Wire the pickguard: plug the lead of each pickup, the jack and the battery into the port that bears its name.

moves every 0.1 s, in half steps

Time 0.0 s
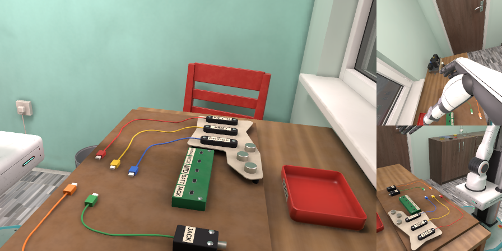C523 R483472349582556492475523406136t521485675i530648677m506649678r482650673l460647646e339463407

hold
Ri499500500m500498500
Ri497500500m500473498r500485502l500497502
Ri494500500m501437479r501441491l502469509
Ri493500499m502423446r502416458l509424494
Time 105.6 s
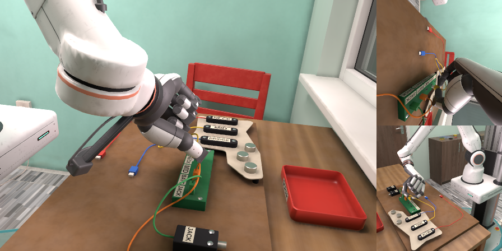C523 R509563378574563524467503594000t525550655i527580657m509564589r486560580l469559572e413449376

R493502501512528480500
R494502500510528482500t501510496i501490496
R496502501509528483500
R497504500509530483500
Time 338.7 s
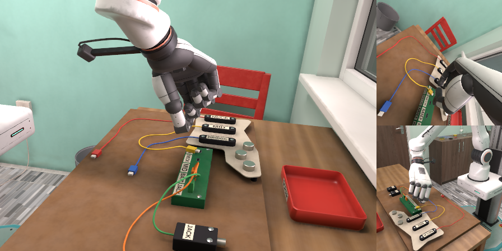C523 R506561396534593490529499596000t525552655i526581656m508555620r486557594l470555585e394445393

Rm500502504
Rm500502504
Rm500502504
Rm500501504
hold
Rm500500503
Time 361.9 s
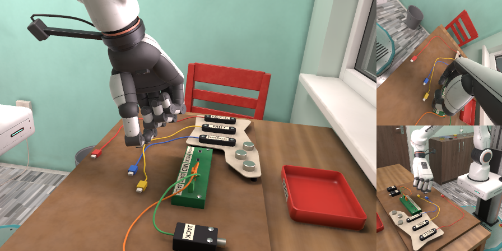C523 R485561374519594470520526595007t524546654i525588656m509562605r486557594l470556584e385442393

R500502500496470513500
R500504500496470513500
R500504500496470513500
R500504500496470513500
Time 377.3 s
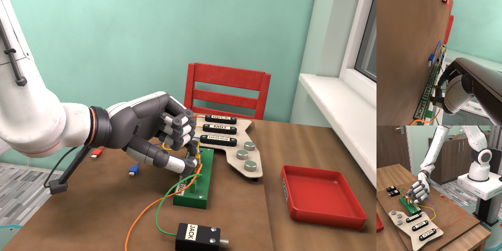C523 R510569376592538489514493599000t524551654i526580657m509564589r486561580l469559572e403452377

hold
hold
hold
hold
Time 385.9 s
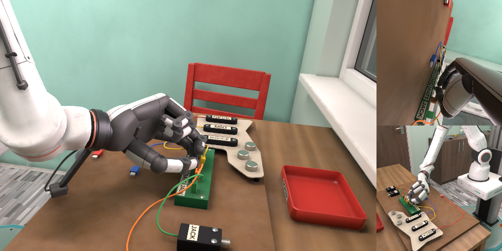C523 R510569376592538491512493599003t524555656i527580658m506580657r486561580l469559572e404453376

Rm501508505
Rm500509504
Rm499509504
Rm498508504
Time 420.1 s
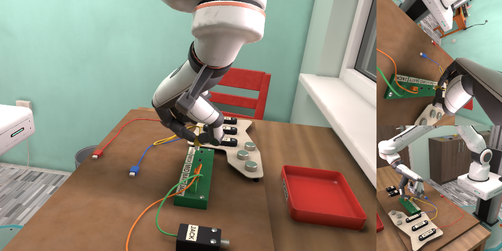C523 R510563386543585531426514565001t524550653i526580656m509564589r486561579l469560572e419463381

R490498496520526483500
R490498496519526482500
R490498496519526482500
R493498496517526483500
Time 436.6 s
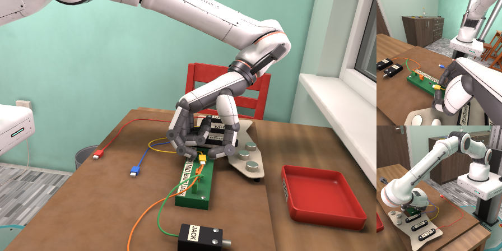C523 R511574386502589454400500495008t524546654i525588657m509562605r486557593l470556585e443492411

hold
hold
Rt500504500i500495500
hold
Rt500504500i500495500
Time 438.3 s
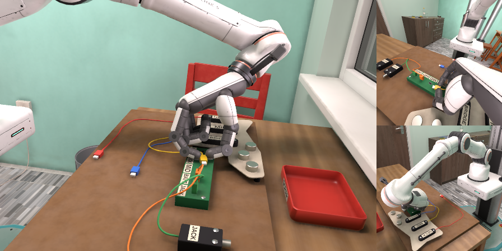C523 R511574386502589454400500495000t524550654i526580656m509561593r486558583l470558575e443492411

R496492499504502499500m500501496r499501497l500501497
R494482497507504499500
R496476496516508496500
R496480496526514495500m500502498r500502498l500501499
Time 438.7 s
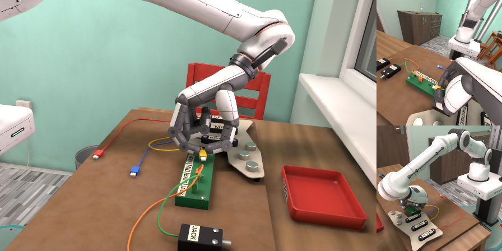C523 R511571387502592462400502500000t524550654i526580656m509562590r486558581l469559573e442489409

R494482494531516495500
R493484496533518493500
R493486496531518492500
R493488496533518491500
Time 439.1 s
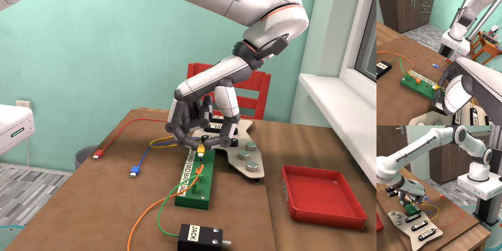C523 R510569387504598482401506512000t524550654i526580656m509564589r486560580l469560572e440484401

R493488496531520489500
R492488494531520489500
R492490494530520488500
R492490494528520489500
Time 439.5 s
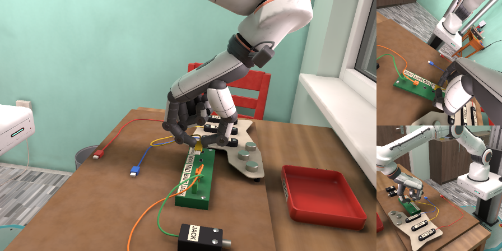C523 R510566387513599506405510531000t524550654i526580656m509564589r486560580l469560572e435477393

R492490497527520488500
R492492497528522486500
R492492494527522485500
R492494494526522483500
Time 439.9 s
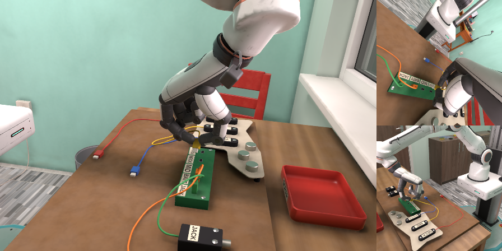C523 R509564387526594522413512548000t524550654i526580656m509564589r486560580l469560572e428470386

R490494496526522483500
R492494497524524485500
R493494496523524483500
R493496496523524483500
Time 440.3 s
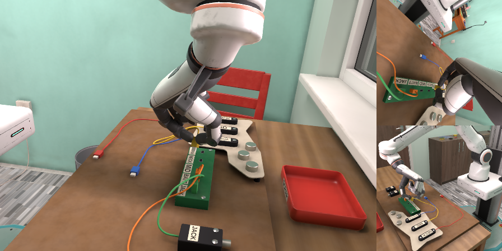C523 R509563386542585532425513565000t524550654i526580656m509564589r486560580l469560572e420463382

R492496494521524482500
R492498497520524483500
R492498497520526483500
R493498496519526482500
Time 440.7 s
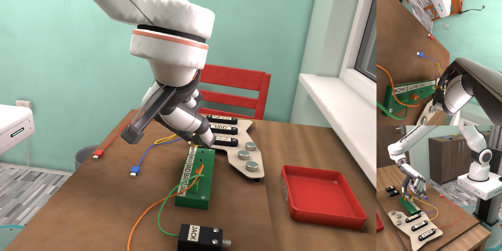C523 R509562385559573534441511580000t524550654i526580656m509564589r486560580l469560572e412458379

R493498496517528480500
R494500497516528482500
R494500497514528483500
R496500496514528483500
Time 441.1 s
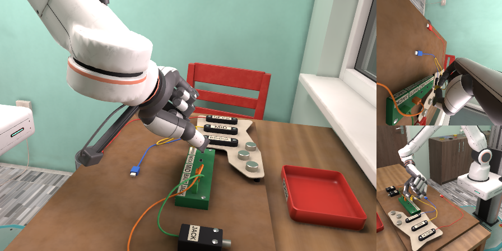C523 R509562384575560527461507592000t524550654i526580656m509564589r486560580l469560572e405454378

R494500497514530483500
R496502496512530483500
R496504496512530483500
R499502496512532483500
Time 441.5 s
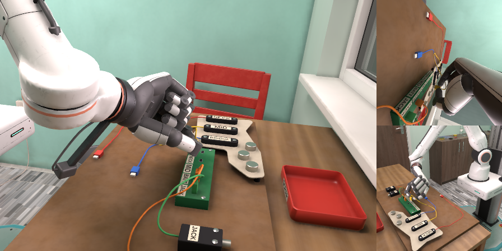C523 R509562382587548513485501599000t524550654i526580656m509564589r486560580l469560572e400451378

R499504496510532485500
R499504496510532487500
R502508493509530489500
R502510490506528489500
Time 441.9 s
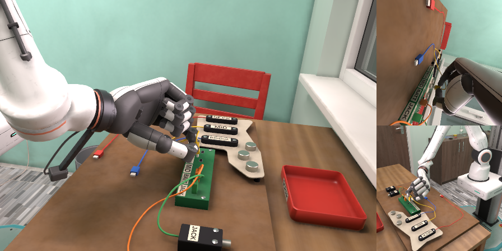C523 R510563379592540494509495599000t524550654i526580656m509564589r486560580l469560572e399450380

R503514489504520493500
R506514489
R506510492
hold
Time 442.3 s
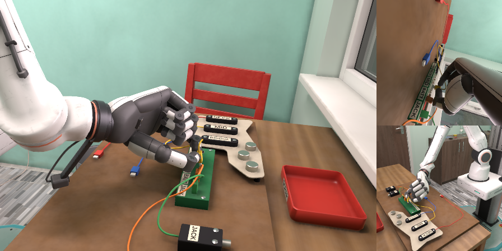C523 R511566376592538489514493599000t524550654i526580656m509564589r486560580l469560572e401451378

hold
R499498501
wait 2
R500498503
hold
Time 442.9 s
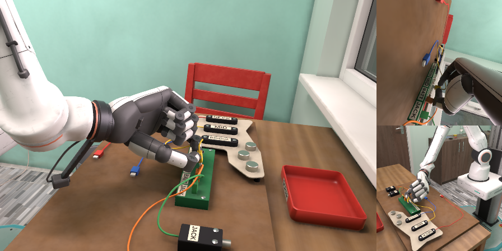C523 R511566377592538489514493599000t524550654i526580656m509564589r486560579l469560572e402451378

hold
hold
R497500497499498501500
R499502496500496503500
R499504496501496504500
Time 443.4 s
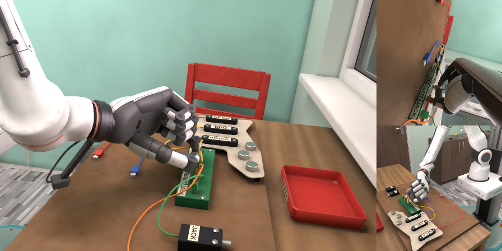C523 R511566377592539491513493599000t524550654i526580656m509564589r486560580l469560572e402452378

R497504494500496503500
hold
hold
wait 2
R500500500
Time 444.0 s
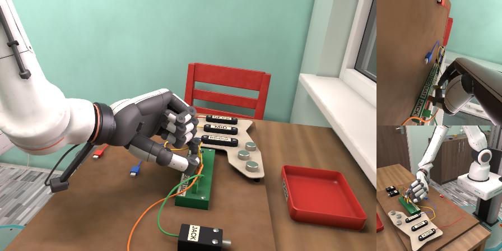C523 R511567376591540492511494599000t524550654i526580656m509564589r486560580l469560572e402452377

R500502500
R500502500
R499502501501498501500t502509497i502491496r499502500
R499502501501496501500
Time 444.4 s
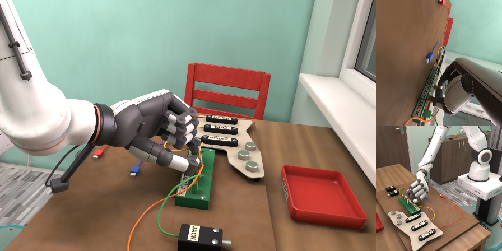C523 R511568376591540492511494599000t524551654i526580657m509564589r486560579l469560572e403452377

R500500500500496500500
R501500501
R503500503501500499500
R501502501501504499500
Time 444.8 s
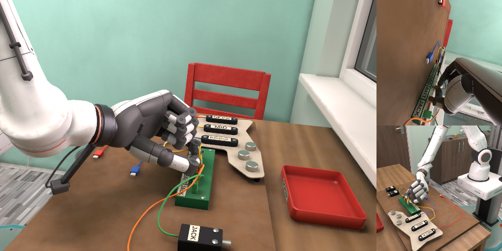C523 R511568376591540494509493599000t524551654i526580657m509564589r485561580l469560572e403453377

R500502500500506500500
R500502500500504500500
hold
R499502499500498500500
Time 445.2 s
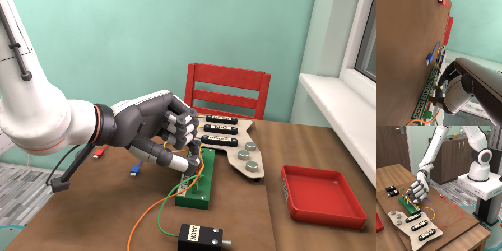C523 R511568376591540491512493599000t524551654i526580657m509564589r485561580l469560572e403452377

hold
hold
hold
hold
hold
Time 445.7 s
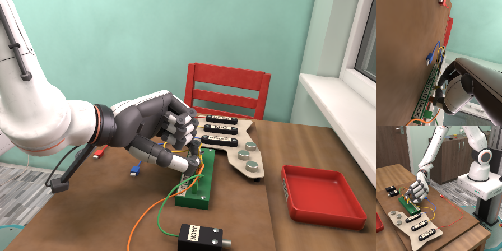C523 R511568376591540492511494599000t524551654i526580657m509564589r485561580l469560572e403452377

hold
hold
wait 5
R501500499
R501496499
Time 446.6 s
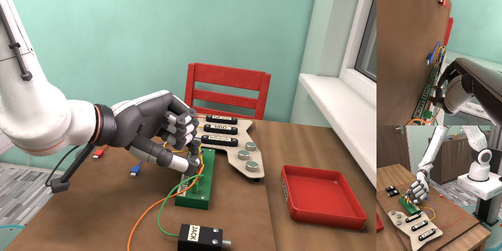C523 R511568376591541492512494599000t524551654i526580657m509564589r485561580l469560572e403452377

R500494500
R500494500
R500496500500500503500
R499498499499502504500
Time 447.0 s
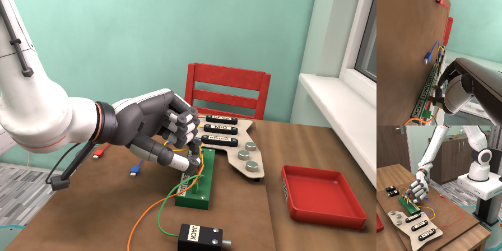C523 R511568376590542492512494599000t524551654i526580657m509564589r485561580l469560572e402452378

R497498500497504506500
R497498500497504506500
hold
hold
hold
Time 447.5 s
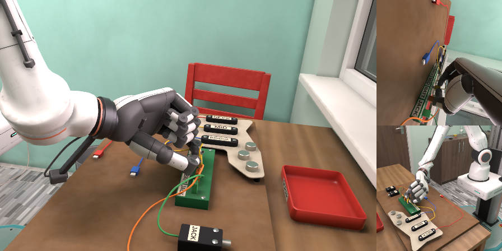C523 R511568376589544489514496599000t524551654i526580657m509564589r485561580l469560572e400451379

R496498501500498500500
R494498500500496500500
R497500500500496500500
hold
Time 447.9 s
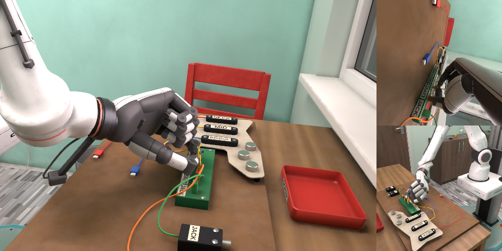C523 R511568376589544491512496599000t524551654i526580657m509564589r485561580l469560572e400451379

hold
R499500501
R497500500500498500500
R497500497
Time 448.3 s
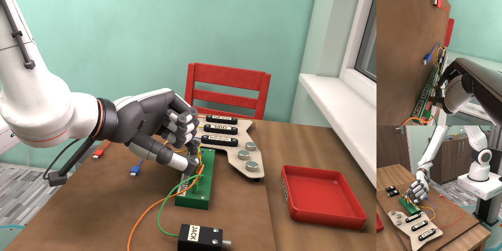C523 R510568376589544492511496599000t524551654i526580657m509564589r485561580l469560572e401451379

hold
R499502499500502500500
R499502501500504500500
R499500501500504500500
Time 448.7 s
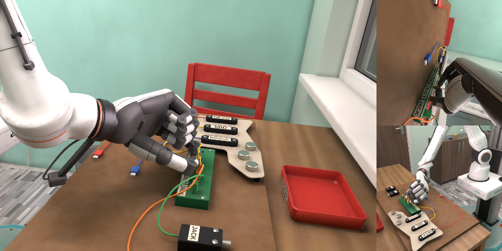C523 R510568376589545490513496599000t524551654i526580657m509564589r485561580l469560572e401451379

R499500501
R499500501500498500500
hold
R500502500
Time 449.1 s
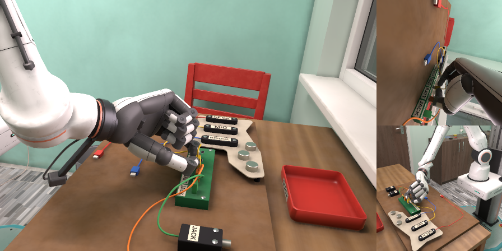C523 R510568376589545491512496599000t524551654i526580657m509564589r485561580l469560572e401451379

hold
hold
hold
hold
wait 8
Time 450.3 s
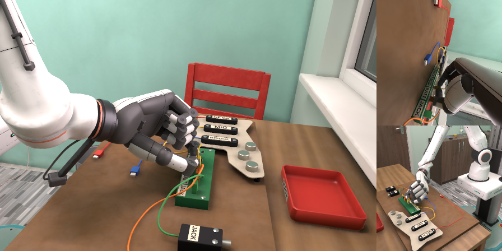C523 R510569376589545491512496599000t524551654i526580657m509564589r485561580l469560572e401451379

R500500500500502500500t502511495i502489494
R500500500500506500500t502512495i502488494
hold
hold
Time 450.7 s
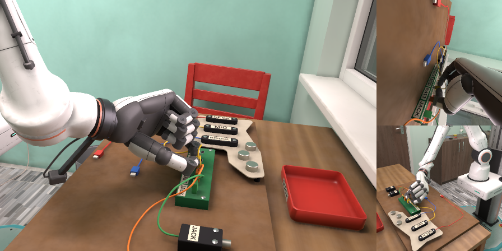C523 R510569376589545489515496599000t523551654i527580657m509564589r485561580l469560572e401451379

R499500499501498499500
R499502499500494500500
R500502497500492500500
R501502499500494500500
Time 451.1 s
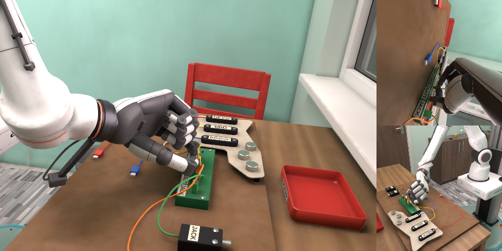C523 R510569376589545491512496599000t523551654i527580657m509564589r485561580l469560572e401451378

R500502500500500500500
R500502500500506500500
hold
R500502500500504500500
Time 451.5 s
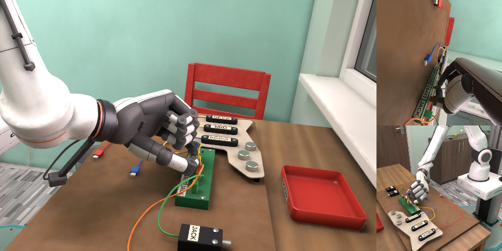C523 R510569376589545490513496599000t523551654i527580657m509564589r485561580l469560572e401451379

hold
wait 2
R500500500
hold
hold
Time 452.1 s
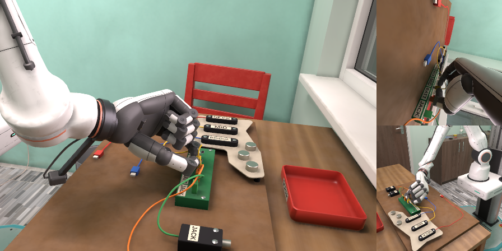C523 R511569376589545489514496599000t523551654i527580657m509564589r485561580l469560572e401451379

Rt502511496i501489494m500500501r500499500l501499501
Rt502506497i500494496m500498507r500500504l501498505
Rt501500500i499501499m499501510r501495508l501497508
Rt502498500i500504499m499499513r500498507l501497509
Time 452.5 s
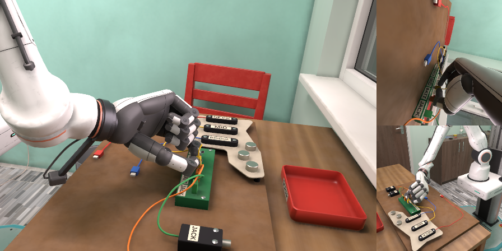C523 R511569376589545489514496599000t523551654i526582657m509563597r486558586l469557579e401451379

hold
Rm500498505r500500503l501499504
Rm500500503r500500503
Rt500499501m500500502r500500503l501500502
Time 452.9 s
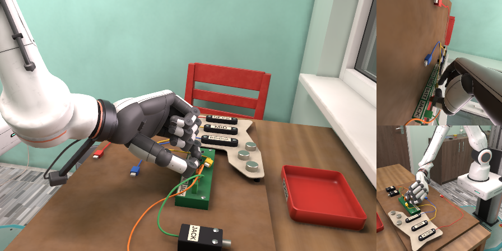C523 R511569376589545489514496599002t525549654i526585656m509562604r486558590l470555584e401451379

R497496500501500504500r500500503
R500494500500500514500
R501492501500500523500r500499502
R501492501500500525500
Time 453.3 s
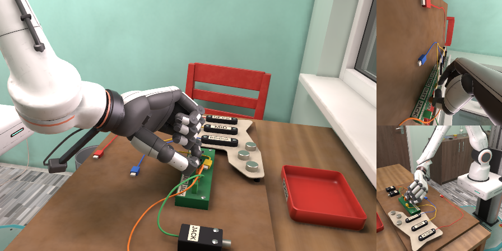C523 R511568376583555489515497599003t525549655i526585656m509562605r486557593l470555585e399449381

R501494499501500527500
R501494499501500524500
R501494499501502524500
R503496500500502525500
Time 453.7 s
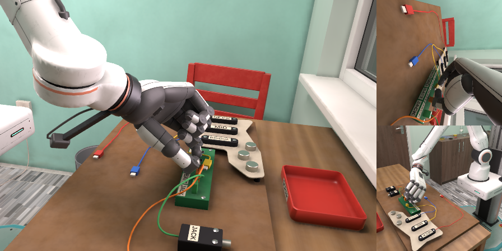C523 R511568376571570489516499599003t525549655i526585656m509562605r486557593l470555585e397448383

R503498500500500520500
R500498500
hold
hold
hold
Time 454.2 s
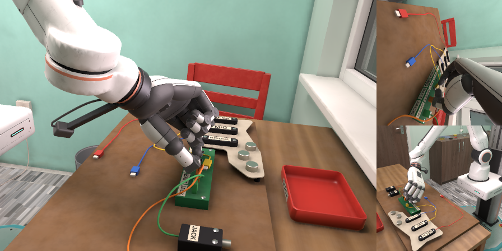C523 R511568376566574489516500599003t525549655i526585656m509562605r486557593l470555585e398448384

R496492501t500496499i499504500
R491482503
R483472505t500497500
R477466508
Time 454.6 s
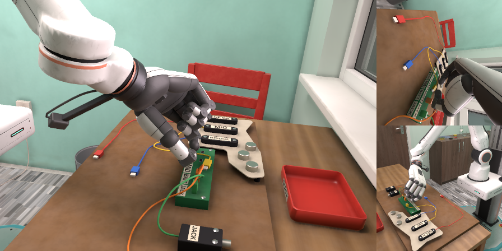C523 R509564377566574489516500599009t525545654i525589656m509562605r486557593l470555585e395446385

R470468510
R467474509
R479486504
R493494501
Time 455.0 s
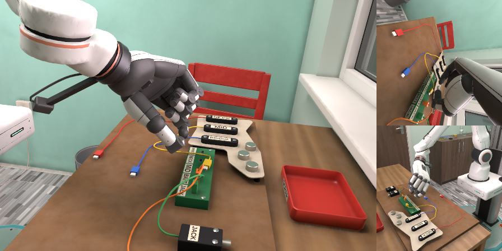C523 R504560378567574489516500599009t525545655i525589656m509562605r486557593l470555585e388443389

hold
hold
B501500500
B509500500
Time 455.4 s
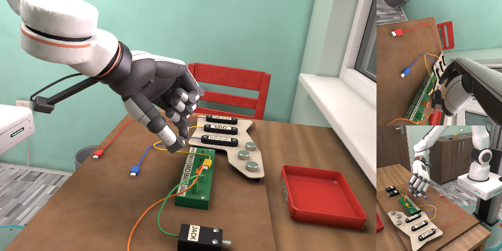C523 R504560378566574489516500599009t525545655i525589656m509562605r486557593l470555585e388443389

B522500500
B530500500
B527500500
B514500500
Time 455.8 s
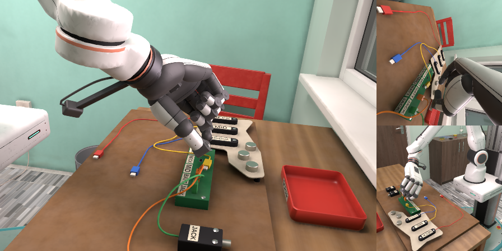C523 R516560376566574489516500599009t525545655i525589656m509562605r486557593l470555585e399443387

hold
hold
hold
hold
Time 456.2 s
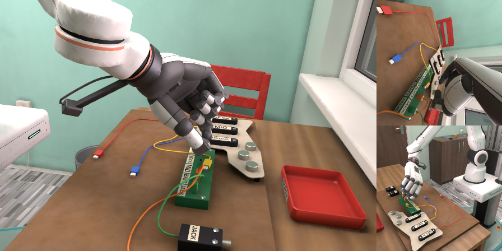C523 R515560377566574489516500599009t525545655i525589656m509562605r486557593l470555585e399443387

hold
hold
hold
R500496503499490504500
R500494506498480510500
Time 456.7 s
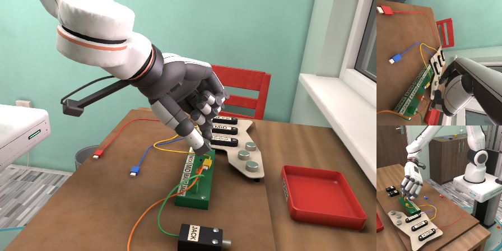C523 R515560377566575491513501599009t525545655i525589656m509562605r486557593l470555585e400444387

R501496504498476513500
R501498504497472514500
R501498504497470517500
R501500504496470518500
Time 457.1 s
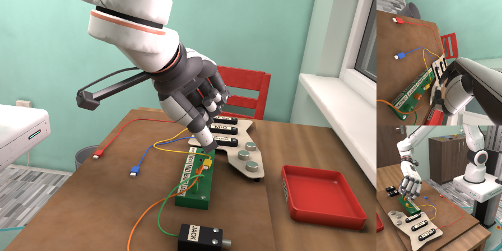C523 R515559379558581502492503600009t525545655i525589656m509562605r486557593l470555585e407447384

R501502504494470520500
R501500504493470518500
R501500504493470518500
R501502504491472520500
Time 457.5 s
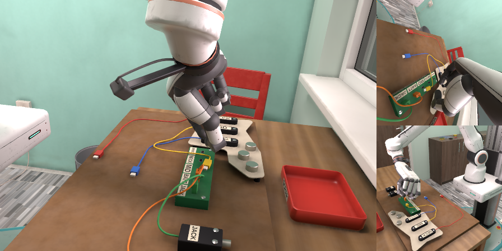C523 R515560381545589510468505595009t525545655i525589656m509562605r486557593l470555585e416452381

R501504504488474520500
R501502507488474520500
R501502507488472520500
R503504506488474520500
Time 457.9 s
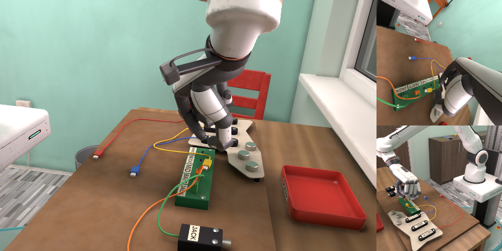C523 R515561382530595510450507587009t525545655i525589656m509562605r486557593l470555585e427459382

R503506506486474520500
R503504506484474518500
R503504506484476518500
R503506506481476518500
